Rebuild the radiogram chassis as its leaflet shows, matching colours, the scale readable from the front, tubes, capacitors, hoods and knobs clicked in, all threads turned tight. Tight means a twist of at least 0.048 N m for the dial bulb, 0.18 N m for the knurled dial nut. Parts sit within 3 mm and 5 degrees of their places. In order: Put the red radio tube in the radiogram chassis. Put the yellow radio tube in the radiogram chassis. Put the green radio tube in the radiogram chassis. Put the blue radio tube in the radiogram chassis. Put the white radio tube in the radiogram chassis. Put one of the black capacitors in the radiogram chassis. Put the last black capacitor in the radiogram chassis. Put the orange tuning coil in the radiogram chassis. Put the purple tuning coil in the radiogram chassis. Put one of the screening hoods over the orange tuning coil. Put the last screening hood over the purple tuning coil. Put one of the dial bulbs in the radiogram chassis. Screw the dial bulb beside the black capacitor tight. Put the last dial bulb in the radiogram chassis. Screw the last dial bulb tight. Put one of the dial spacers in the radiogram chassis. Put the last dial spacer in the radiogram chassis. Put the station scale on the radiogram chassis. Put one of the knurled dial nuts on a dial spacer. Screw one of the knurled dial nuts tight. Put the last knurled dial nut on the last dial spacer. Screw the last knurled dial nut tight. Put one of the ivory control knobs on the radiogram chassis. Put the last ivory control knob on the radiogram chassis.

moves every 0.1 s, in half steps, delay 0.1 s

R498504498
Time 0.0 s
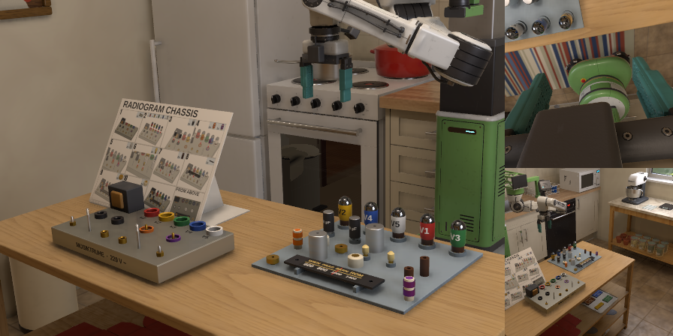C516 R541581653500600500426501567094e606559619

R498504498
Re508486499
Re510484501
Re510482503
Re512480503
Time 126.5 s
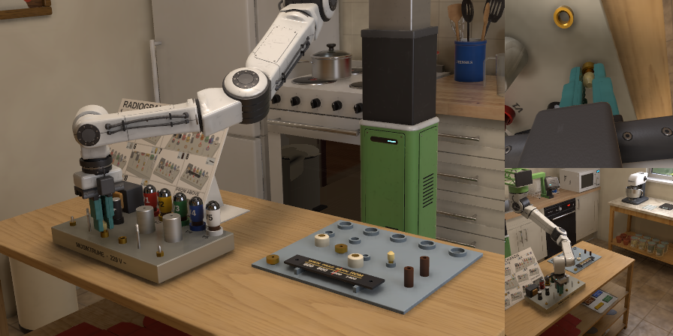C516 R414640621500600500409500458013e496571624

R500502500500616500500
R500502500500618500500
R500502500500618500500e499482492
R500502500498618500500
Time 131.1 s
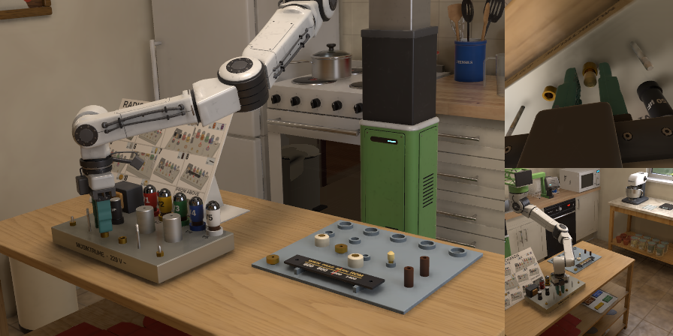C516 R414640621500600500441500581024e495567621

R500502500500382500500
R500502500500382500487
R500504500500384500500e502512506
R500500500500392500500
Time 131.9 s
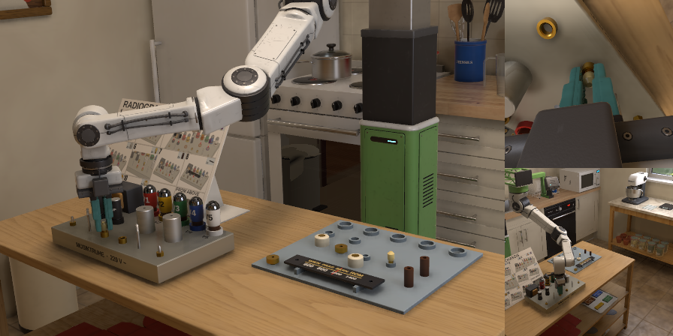C516 R414640621500600500402500480013e496570623

R500502500500614500500
R500502500500616500500
R500502500500616500500e499482492
R500502500498618500500
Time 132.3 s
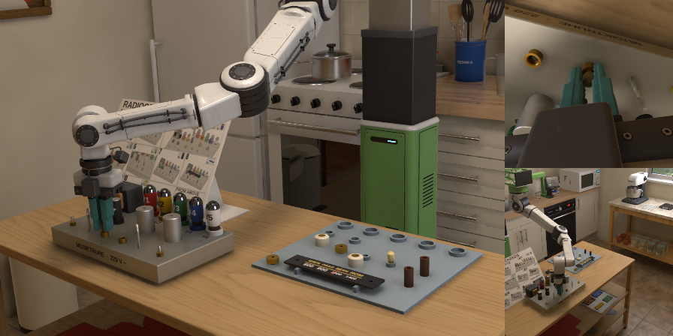C516 R414640621500600500413500549013e495567622

R502502500498618500500
R502502500500618500500e499480490
R502502500500618500500
R500502500500618500500
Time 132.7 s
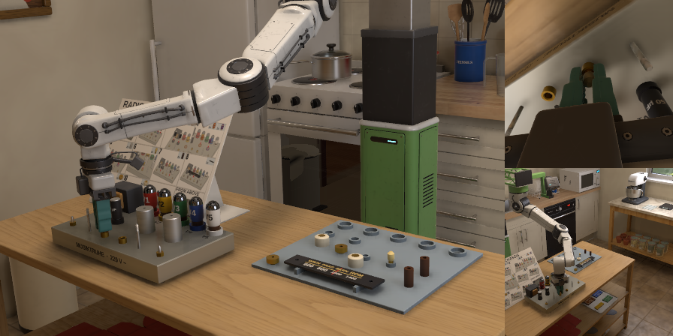C516 R414641622500600500478500598013e495564620

R500502500498618500500
R500502500498616500500e496484494
R502502500500616500500
R502502498500618500500
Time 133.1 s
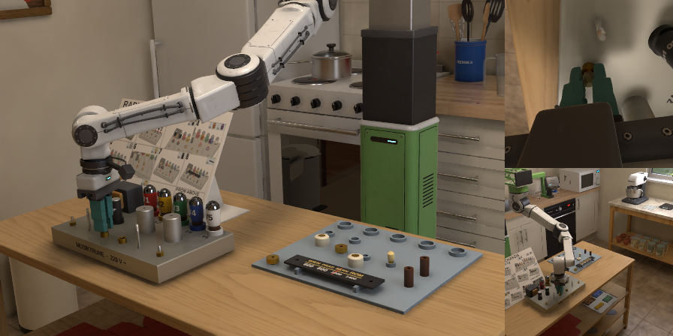C516 R414641622500600500558500582013e494562620

R502502498498618500500e498486494
R500502498498618500500
R500502498498618500500
R500502498500618500500e498486496
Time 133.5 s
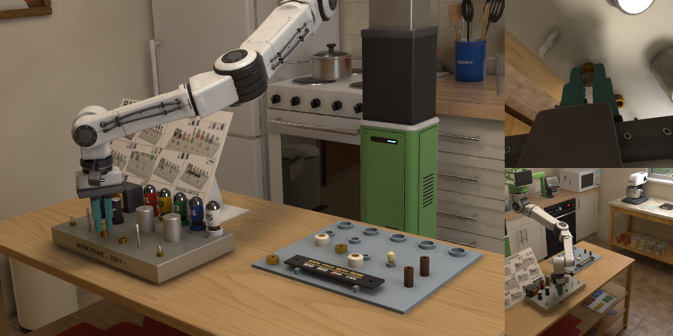C516 R414641622500600500599500511013e493560619

R500502498500616500500
R500502498498616500500
R500502498498618500500e500488496
R500502498498610500511
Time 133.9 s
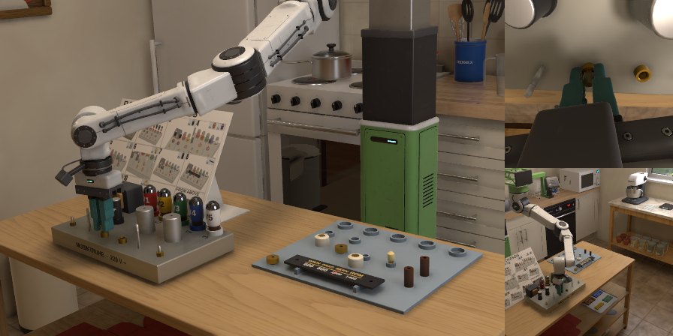C516 R414641622500600500568500426013e493558619

R500502498500572500500
hold
R500502498500506502500
hold
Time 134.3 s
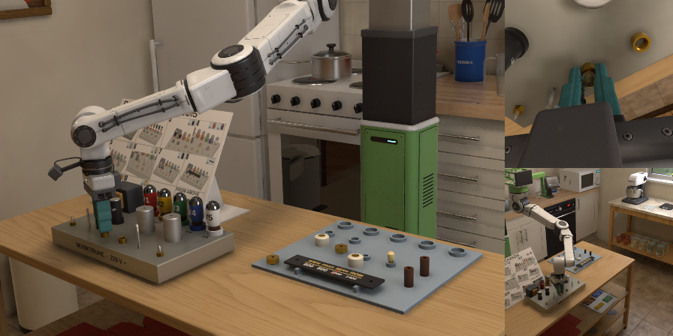C516 R414641621500600500541500409024e493558619

R500502502500500500500
hold
hold
hold
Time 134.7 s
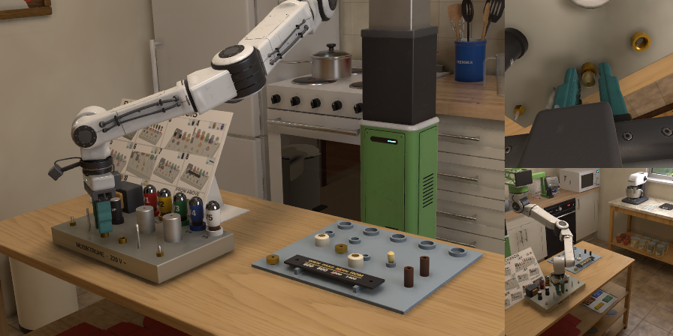C516 R414641621500600500541500409024e493558619

hold
R500500500500452500500e500494498
R500502500500406500500
R500502500500384500500
R500502500500384500500e504504500
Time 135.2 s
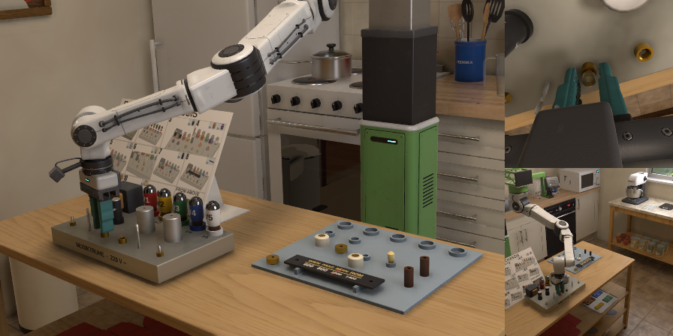C516 R414641621500600500574500433024e493559619

R500500500500384500500
R500502500500382500500
R500504500500382500500e502508502
R500502500500382500500
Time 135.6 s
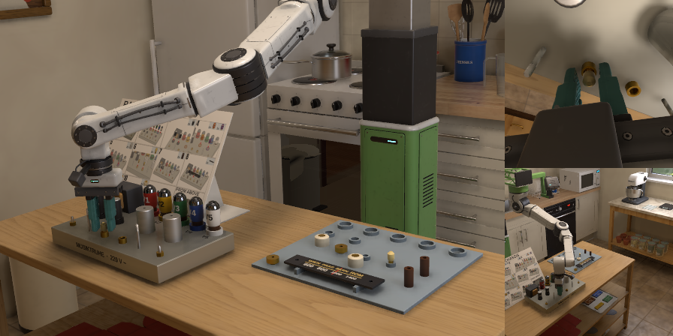C516 R414641621500600500599500511024e494561619

R500500502500382500500e502502500
R500502502500382500500
R500502500500384500500
R500502500502384500500e504506502
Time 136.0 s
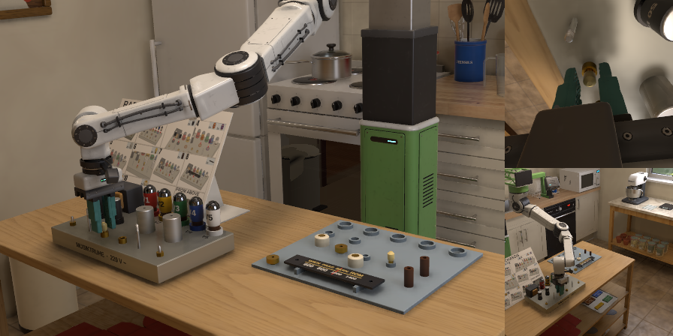C516 R414641622500600500558500581024e494563620

R500500498500382500500
R500502500500382500500
R500504502500384500500e504510502
R500502500500384500500
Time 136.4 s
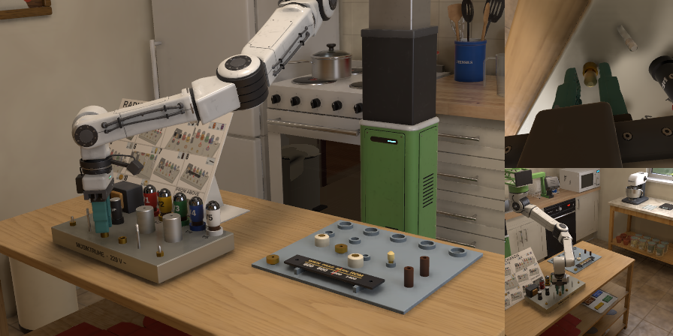C516 R414641621500600500469500595024e495565621

R500500500500382500500
R500502502500382500500e504510504
R500502500500382500500
R500502500500382500500
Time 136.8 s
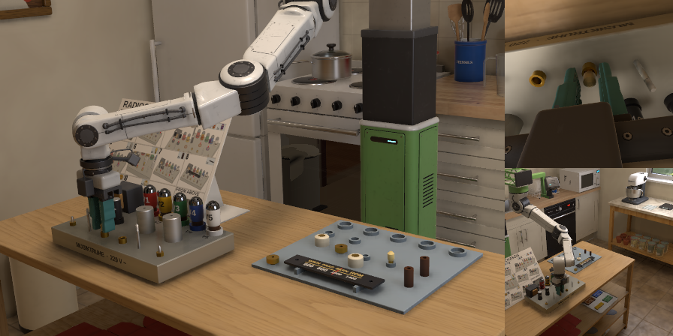C516 R414641621500600500413500550024e495568622

R502502500500382500500e504510506
R500502500500384500487
R500502500500384500500
R500504502500390500500e504512504
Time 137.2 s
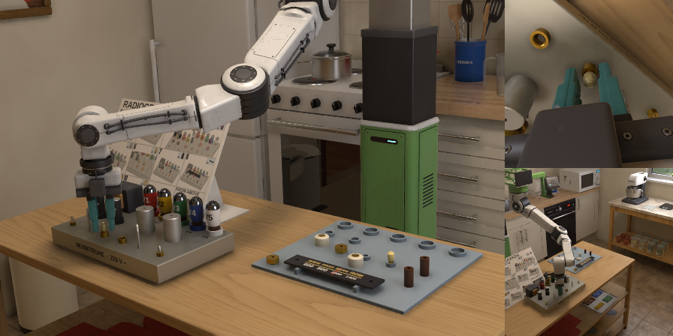C516 R414641621501600500409500460024e496571624

R500500500500428502500
R500500498500478502500
R500502500500542500500
R500502500500590500500
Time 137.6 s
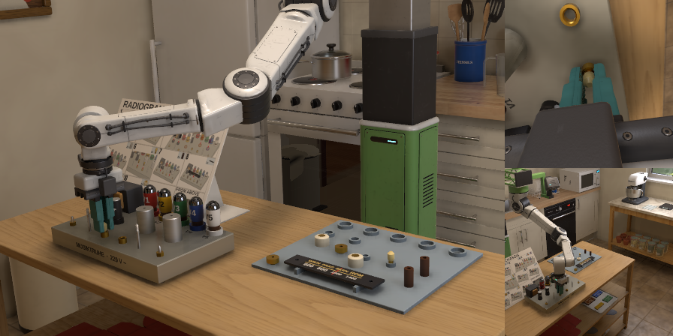C516 R414641621500600500423500436013e496572624

R500502500500614500500e497480490
R500502500500618500500
R500502500498618500500
R500502500498616500500e495482492
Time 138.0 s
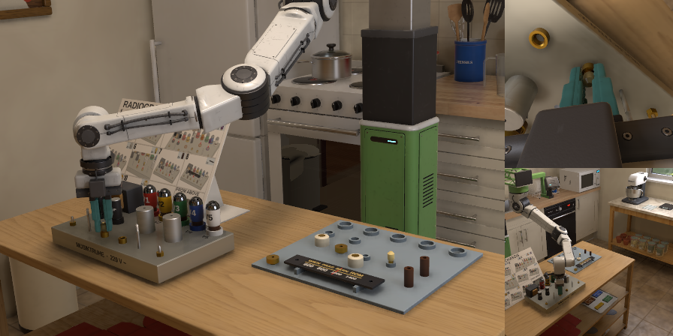C516 R414641621500600500402500521013e496569622

R500502500500616500500
R500502500500618498500
R502502500500618500500e495480490
R502502500498618500500
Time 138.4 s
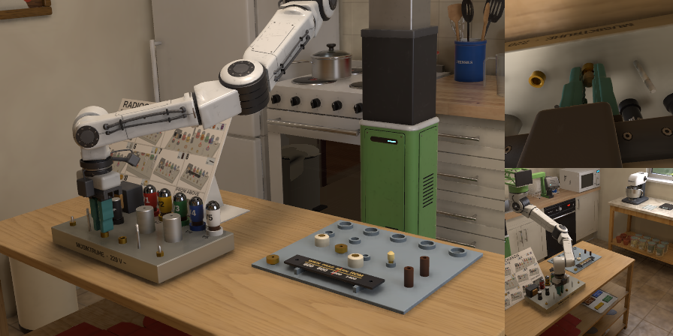C516 R414641621500600500441500581013e495565621

R502502500498618500500
R502502500498618500500
R502502500500616498500e496484494
R502502500500616498500
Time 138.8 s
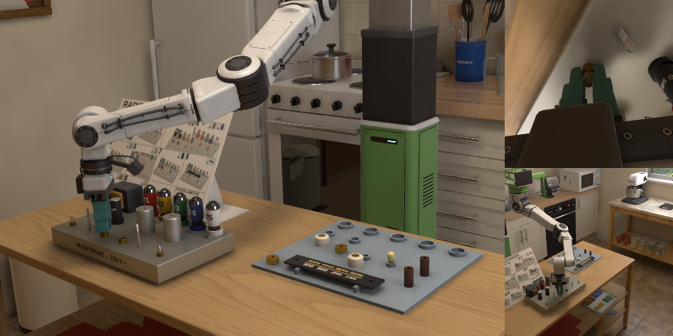C516 R414641622499600500521500598013e494563620

R502502498498618500500
R502502498498618500500e498484494
R502502498498618500500
R500502498500618500500
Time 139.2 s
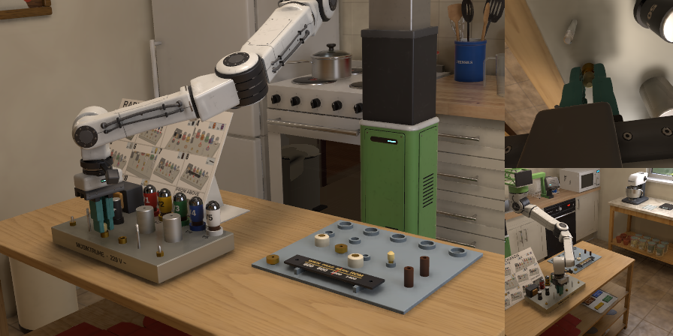C516 R414641622500600500586500550013e494561619

R500502498500616500500e498486496
R500502498498616500500
R500502498498618500500
R500502500498610500500
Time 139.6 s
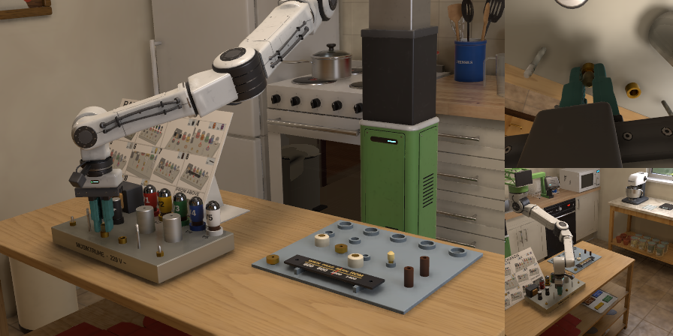C516 R414641621500600500595500470013e493559619

R502502500500572500500
R502502500500530500497
hold
hold
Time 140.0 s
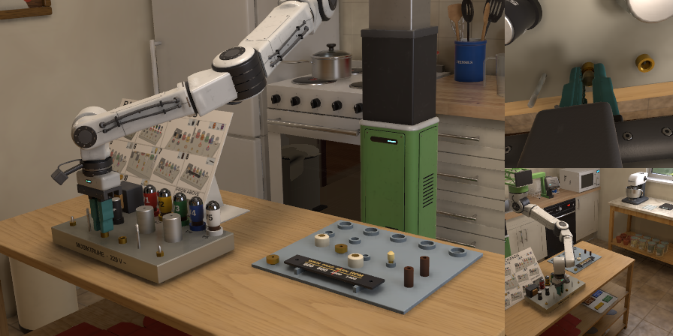C516 R414641621500600500574500433013e493559619

hold
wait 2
R502502500500520500500e498488496
R502502500500538500500
R500502500500532500500
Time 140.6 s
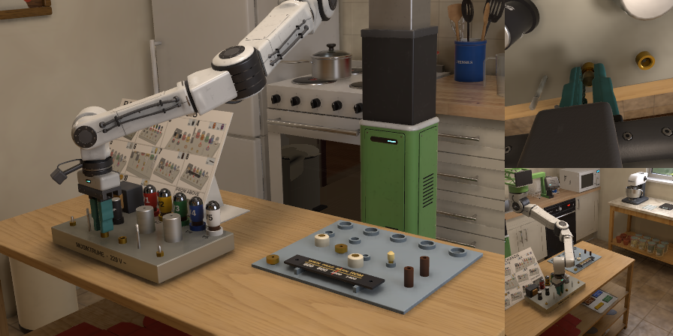C516 R414641621500600500565500424013e493558619

hold
hold
hold
R502502500500502500510
hold
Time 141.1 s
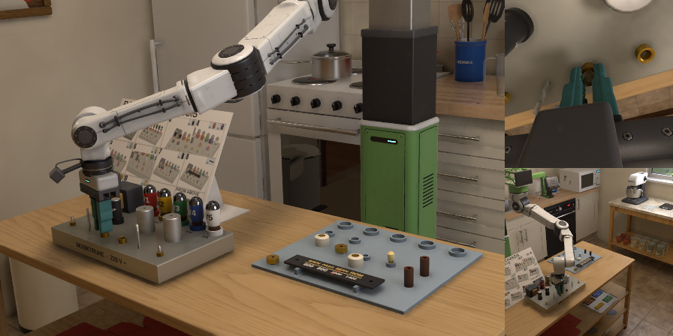C516 R414641621500600500560500420013e493558619

hold
hold
R500500500
R500496500
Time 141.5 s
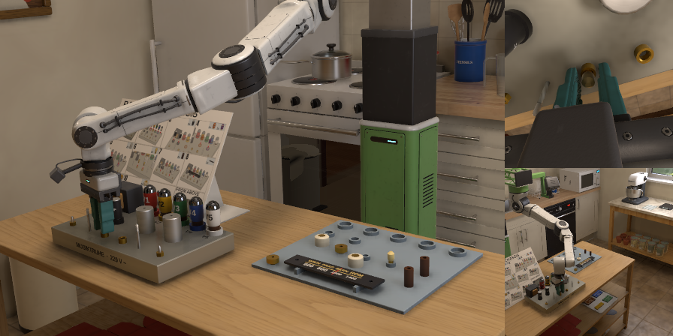C516 R414641621500600500560500420023e493558619

R500478500
R504456500500496500506
R522444495500486500500
R549444489500472500500
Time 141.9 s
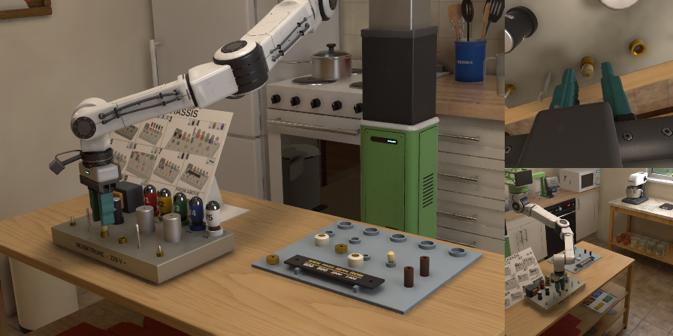C516 R416633621500600500563500422029e496554616

R583452479500452500500e585470452
R608462473500438498500e609476453
R624472470502430498500e624484460
R628480468502428500500e630490469
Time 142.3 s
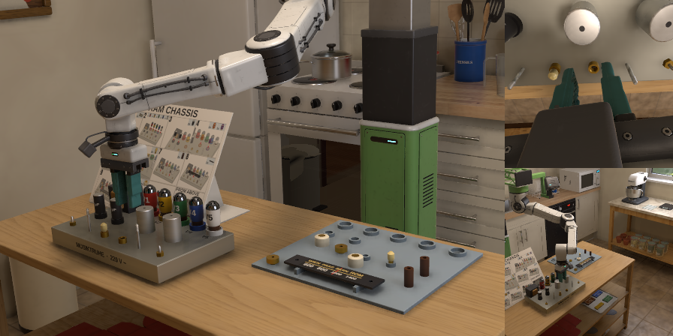C516 R436624616500600500588500453029e517550607

R630486467502428500500
R630490467502426498500
R632494469500426498500
R630498467500426498500
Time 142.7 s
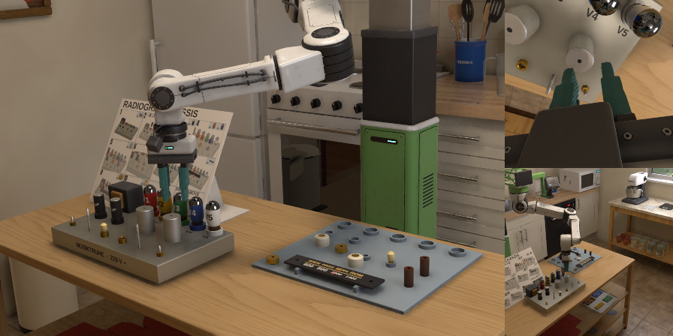C516 R463621609499600500600501504029e544550605

R630500467502426500500e630498524
R630502467502426500500
R630504467500428500500
R630508469500428498500
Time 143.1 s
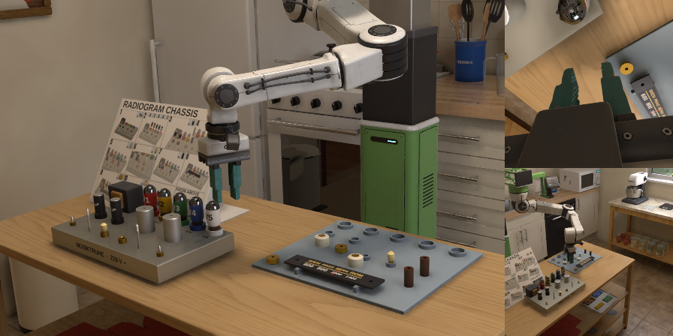C516 R490621602499600500584501554029e571551611

R628510470502428498500
R628512468502426500500e602500563
R628514468500428500500
R630518467500428498500
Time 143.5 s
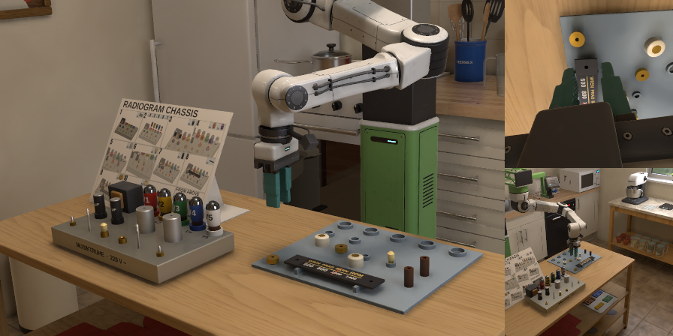C516 R517623595499600500546500589029e593553625

R628522468500428498500
R628526468500428500500
R624532470500430500500e552510567
R622540470500432500500
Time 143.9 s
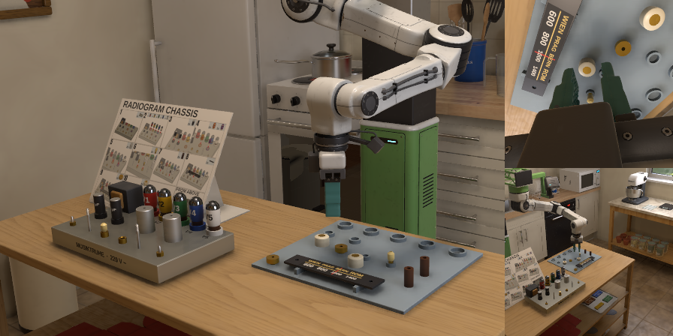C516 R543628589499600500496500600029e607556640

R612550471500436498500
R599560476500444500500
R565560484500464500500
R536552492500480500500
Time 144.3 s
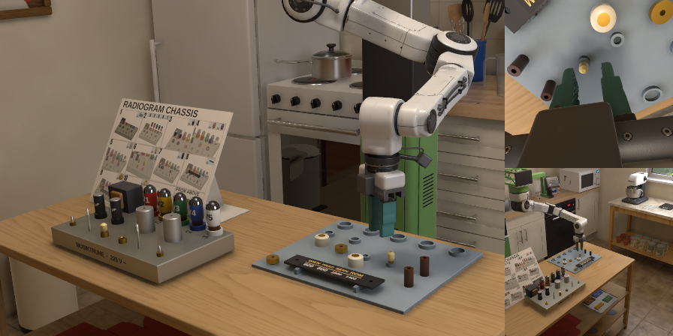C516 R563639584499600500458499591029e610562649

R512532497
hold
R500502500
hold
hold
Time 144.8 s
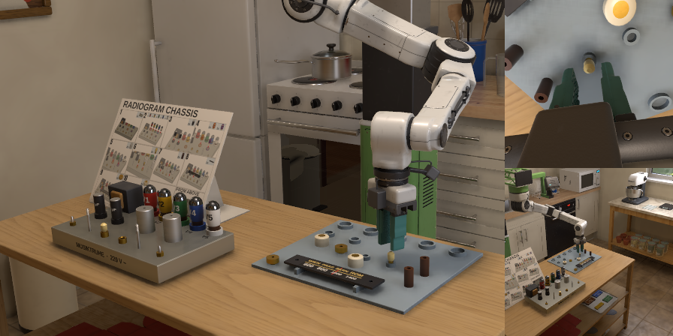C516 R565643583500600500455500589029e609564649

R498516500
R498528500
R498534502
R500532502500500498482e496504496
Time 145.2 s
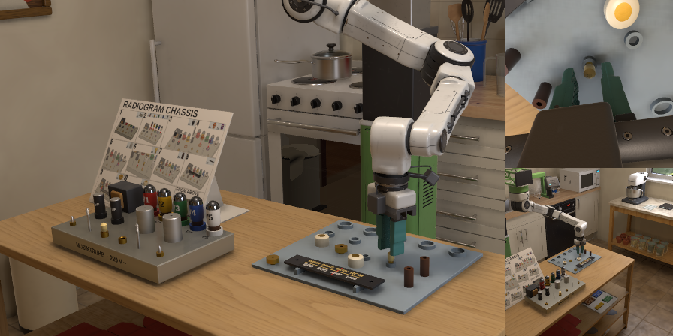C516 R564648584500600500455500589029e608566649

R500522500
R500510498
hold
hold
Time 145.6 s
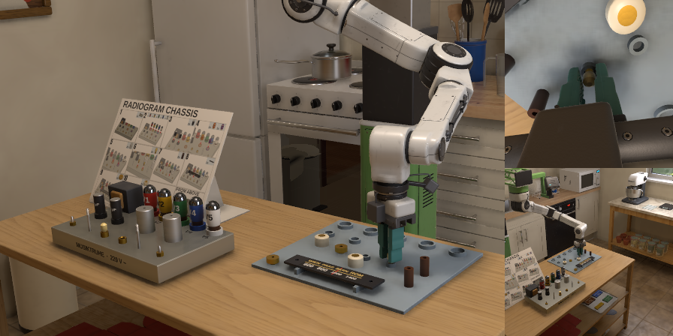C516 R564650583500600500455500589013e608567649

hold
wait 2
R498480502
R492456503500496502500
R466440506500482500500
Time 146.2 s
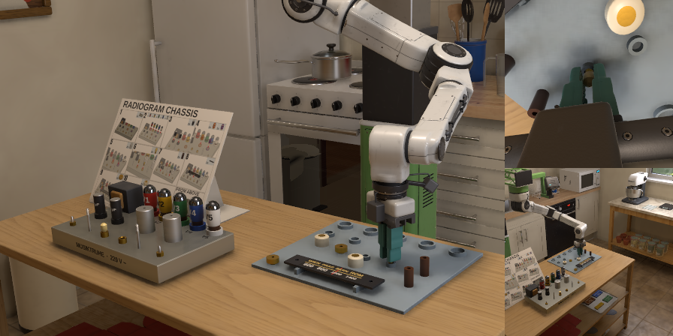C516 R564647584500600500455500589013e609565649

R433440512500466500500
R403444518500454500500
R389450521500446500500
R379460524500440500500e457512453
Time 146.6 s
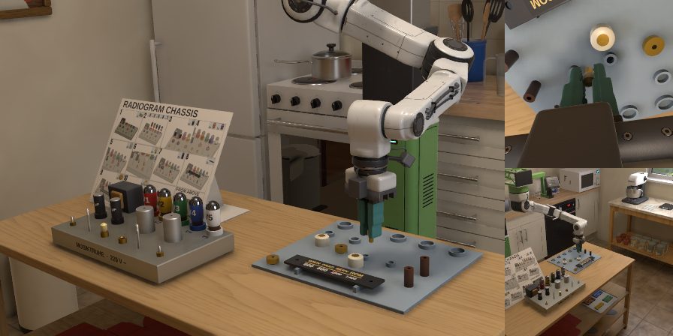C516 R549635586500600500434500575013e605565644

R375466524500438500500e446516447
R375470524500438502500e436522446
R375474524500438502500e426528447
R373478524500436500500e416528445
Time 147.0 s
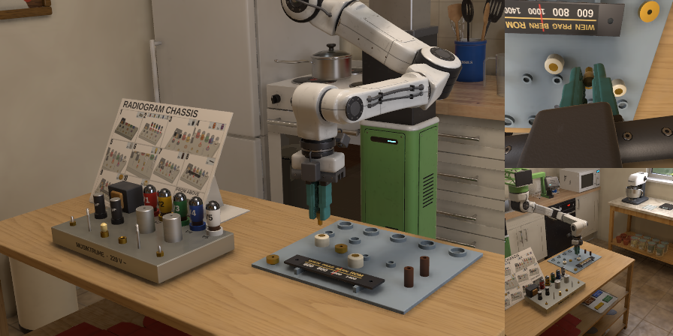C516 R520627592500600500406500535013e592569633

R373482524502436500500e406528448
R373484524500436502500e401528454
R373488524500436502500e397520455
R373490526500436500500e396498449
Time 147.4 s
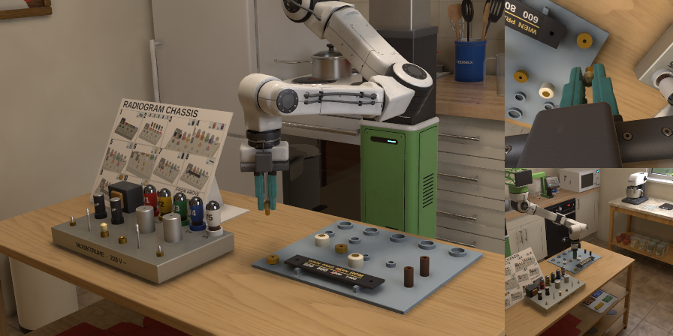C516 R497623596500600500400500496013e572575623

R373492524500436500500e391494455
R373494524500436500500e386502467
R371498524500436502500e381510482
R371502524500436502500e379510490
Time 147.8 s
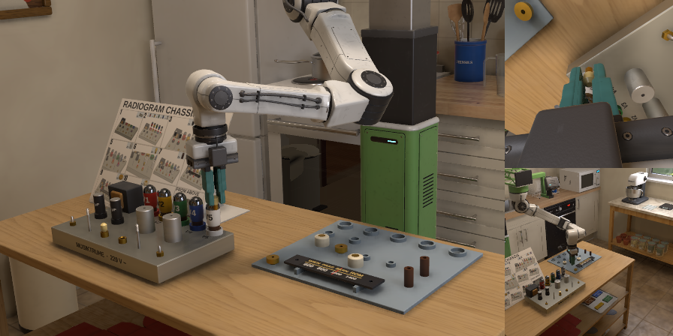C516 R471621601501600500412501452013e548575616

R373508524498436500500e380506498
R373516524498438500500e380502506
R375522524498438502500e383500514
R385536524500442502500e393502523
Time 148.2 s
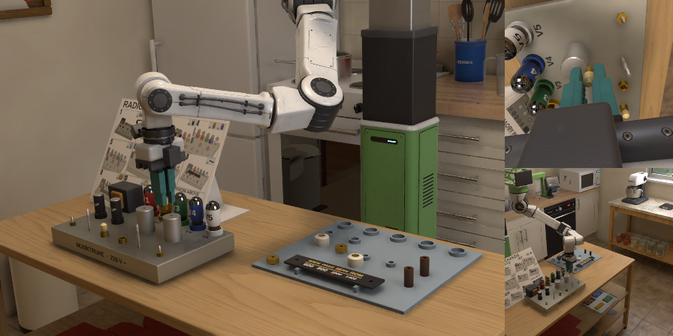C516 R444623607501600500442501419013e522576617

R399550519500450502500e406502526
R433554510498466502500e437506524
R464548504498482502500e467516522
R488530499e491516515
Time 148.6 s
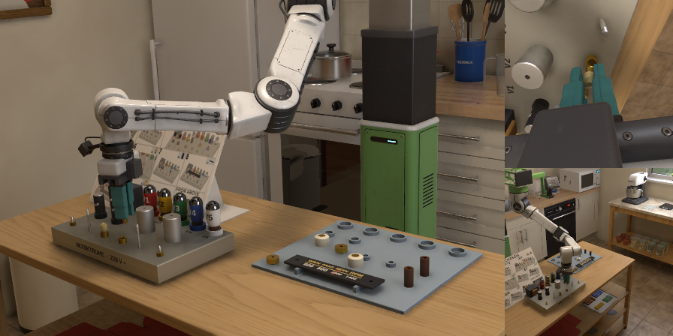C516 R426633611500600500470500405013e508578622

R498514498
hold
hold
hold
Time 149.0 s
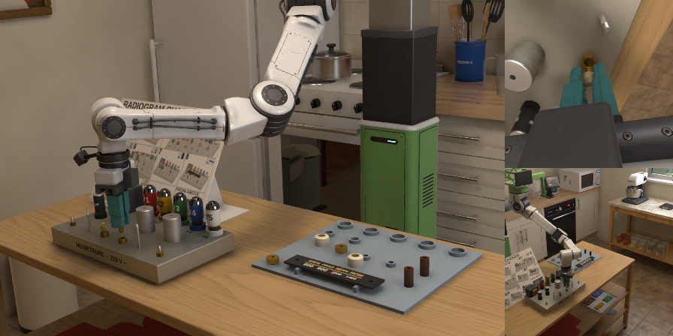C516 R426635610500600500470500404013e508579623

R502512500500498500500
R502520500
R502522500
R500518502
R500516502
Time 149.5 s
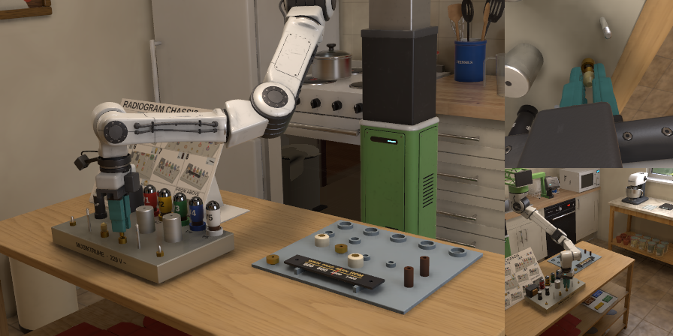C516 R426638610500600500471500404013e508581624

R500514500
hold
hold
R500506500500546500500
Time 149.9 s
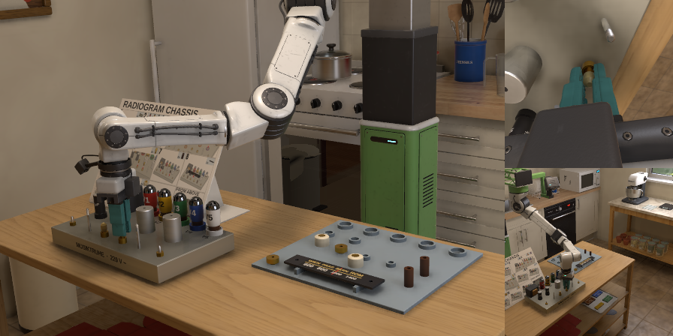C516 R426639611500600500471500404013e508581625

R500506500498594500500e501480484
R500506500498616500500
R502506498500618500500
R502506500500618500500e499476484
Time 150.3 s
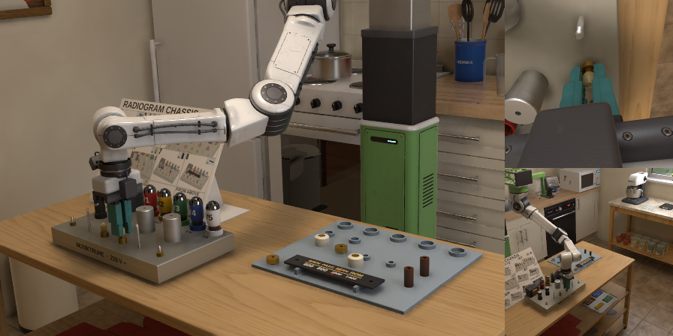C516 R426640611500600500421500439013e508577622

R502506500500620498500
R502506500498620498500
R502506500500618500500e499480486
R502506500500618500500
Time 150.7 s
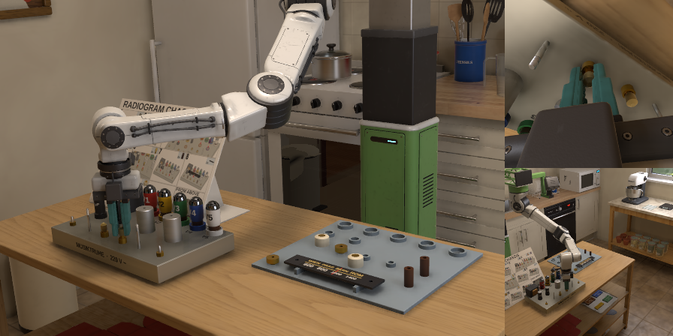C516 R426640611499600500404499528013e508573619

R502506500500618498500
R502506500498618498500e497476488
R502506500498618500500
R502506500500618500500
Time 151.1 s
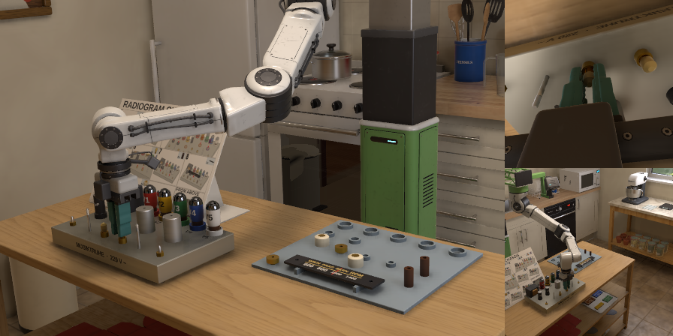C516 R426640611500600500448500585013e507569617

R502506500500618498500e497480490
R502506500498618498500
R502506498498618500500
R502504498500620500500e497480492
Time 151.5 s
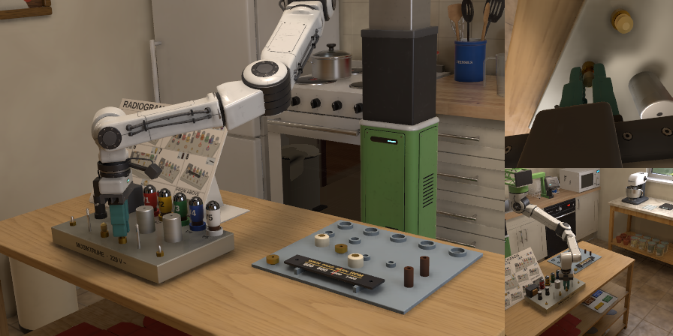C516 R425640611500600500538500593013e507566616

R502504498500620500500
R502504498498618500500
R502504498498618500500e497482492
R502504498498618500500
